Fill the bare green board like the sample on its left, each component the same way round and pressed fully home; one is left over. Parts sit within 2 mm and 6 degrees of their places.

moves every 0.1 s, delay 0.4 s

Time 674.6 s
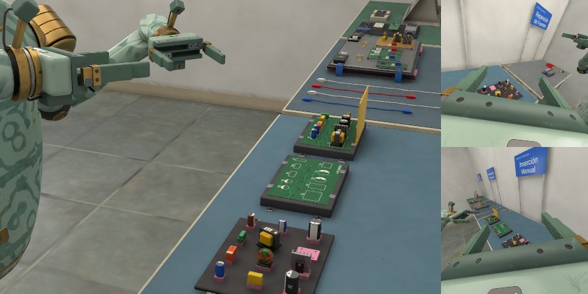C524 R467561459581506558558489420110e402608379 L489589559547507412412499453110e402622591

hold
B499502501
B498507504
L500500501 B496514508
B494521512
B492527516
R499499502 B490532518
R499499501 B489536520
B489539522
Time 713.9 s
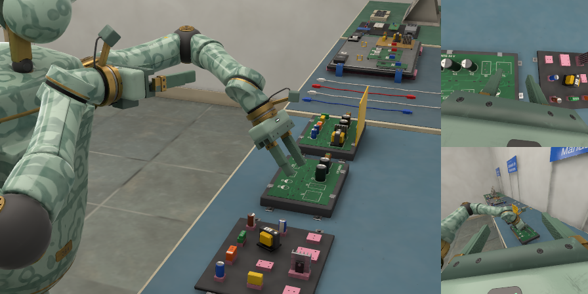C524 R477583521569506572572489432110e436602412 L543651558553578467447500415050e481600640

L478506452500506500500e521493462
L480507456500506500500
L485508465500505500500
L492509478
L498507490
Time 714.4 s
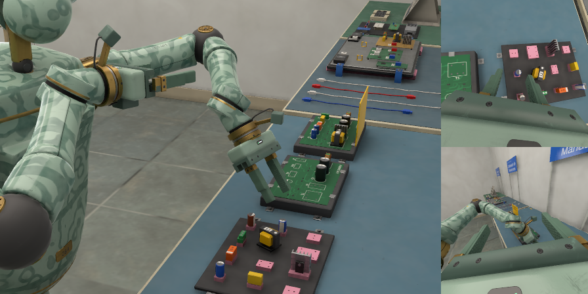C524 R477583521569506572572489432110e436602412 L531654531548578461437500423050e494596623

hold
hold
hold
hold
hold
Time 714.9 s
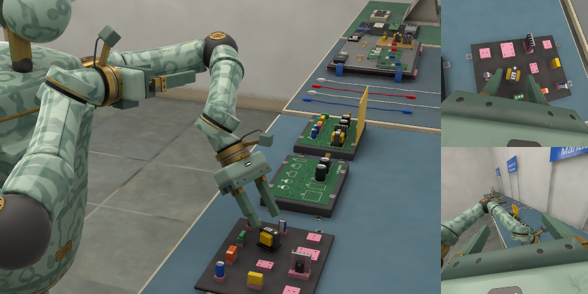C524 R477583521569506572572490432110e436602412 L524658515546578458432501427050e500597608

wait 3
L501503499
L503507498
L504514497500500501500
L505517496
L504515497
L502510498
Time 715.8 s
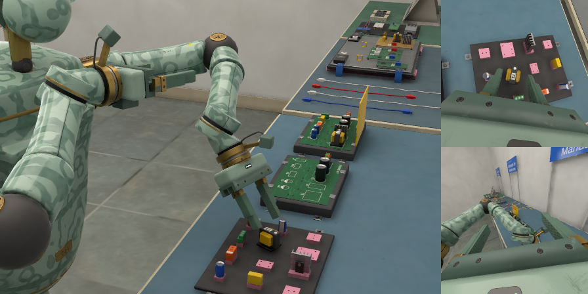C524 R477583521569506572572489432110e436602412 L525659515546578458432500427050e500597608

L501504499
L500501500500500500460
L499500500500500500460
L499500500500500500469
hold
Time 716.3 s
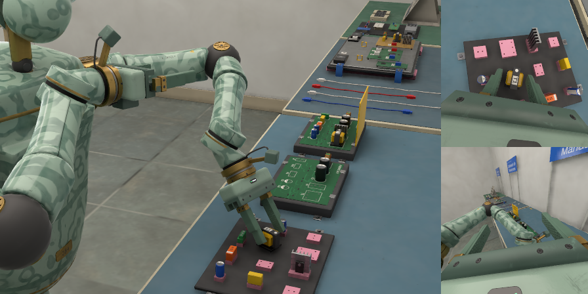C524 R477583521569506572572489432110e436602412 L527666513545579458432500427050e502602606

L500499500
L500493500
L501485501500499500500
L504474507500493500500e497482503
L508467513500486499500
L512473518500479499500
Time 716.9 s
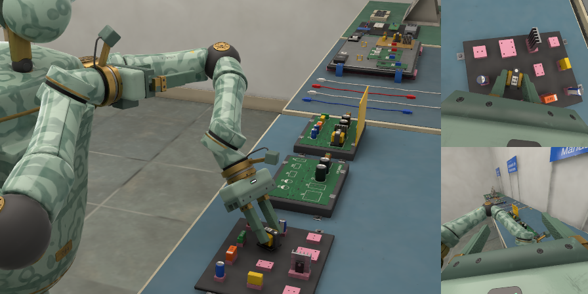C524 R477583521569506572572489432110e436602412 L527666513545579458432500427031e502602606

L515483522500474500500
L516491525500472500500
L515496526500472500500
L515499526501472500500
L515501526501472500500e501491490
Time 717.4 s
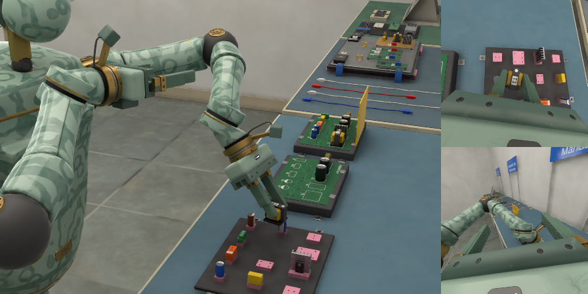C524 R477583521569506572572489432110e436602412 L531654519554578469451500413031e500595607

L514501526500472499500
L513501526500472499500
L512501526501472500500
L512501526501472500500
L512500525500472500500
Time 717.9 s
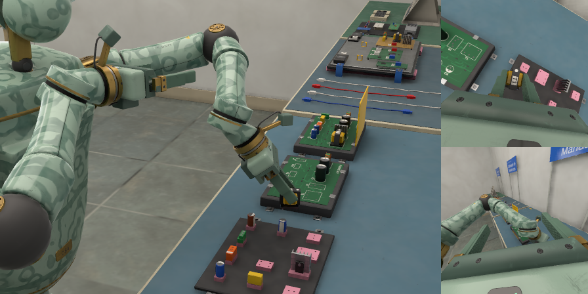C524 R477583521569506572572489432110e436602412 L540653533561579499500499400031e500591603

L512501525500472500500
L511501525500473500500
L511501524501473499500
L510501524501473499500
L509503523500473500500
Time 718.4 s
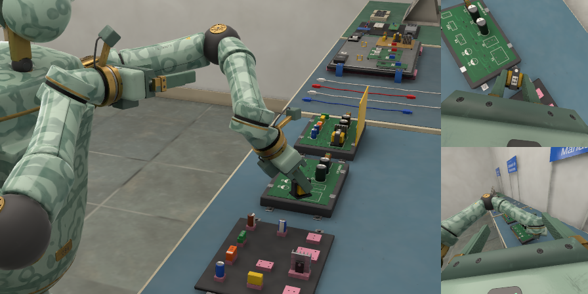C524 R477583521569506572572489432110e436602412 L547653547553579530550499413031e501590598

L509506522500475500500
L508509519500478500500
L505511513500485499500
L502511506500493499500
L500507502
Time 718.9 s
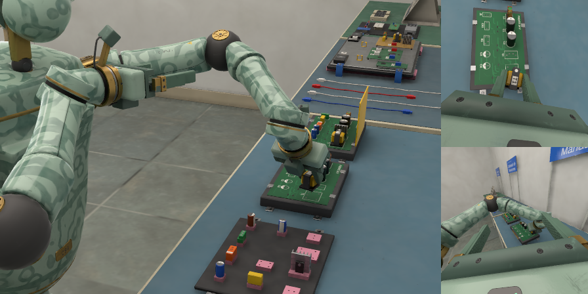C524 R477583521569506572572489432110e436602412 L553655559532579552586500448031e503592593

L500502500500499500500
hold
hold
hold
hold
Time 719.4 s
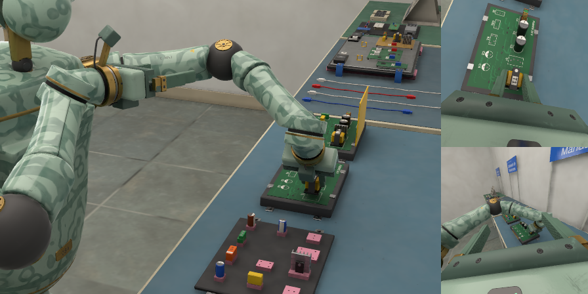C524 R477583521569506572572489432110e436602412 L555660564522579558594499465031e504596590

L500501501500501500500
L500503502
L499505501
L499506500
L499507500
L500509500
L500510500
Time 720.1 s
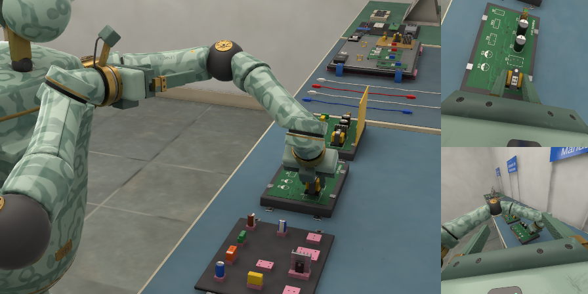C524 R477583521569506572572489432110e436602412 L555661564522579558594500465031e504597590

L500514500
L500514501
hold
L499509501
L499504501
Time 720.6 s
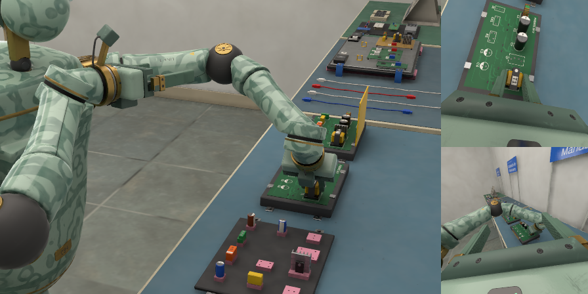C524 R477583521569506572572489432110e436602412 L555663564522578558594499465031e504599589

L499500500
L499497500
hold
hold
hold
